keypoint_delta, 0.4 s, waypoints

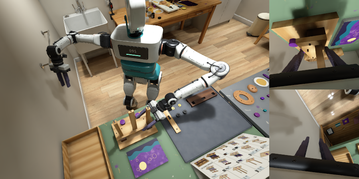R -576 705 584, -10 94 -33, 96 0 -28, 40. L -23 822 316, -72 62 -31, 40 0 -92, 85. Base. Camera 906, -7 81 59, 100 8 0

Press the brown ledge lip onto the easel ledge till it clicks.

R500500500 L599460544500499499499499499 B500500500
